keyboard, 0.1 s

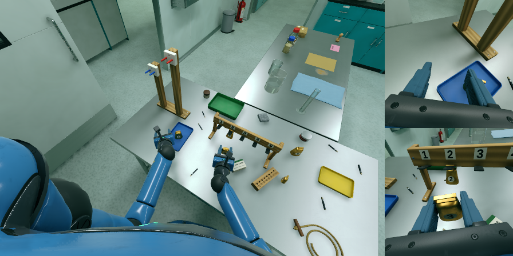R 172 766 406, 27 35 90, 96 -6 -26, 41. L -165 772 509, -23 53 82, 96 -3 29, 62. Base. Camera 900, 0 82 58, 100 0 0

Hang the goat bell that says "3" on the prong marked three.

R> d9 s1 k3 e4 j2 x11
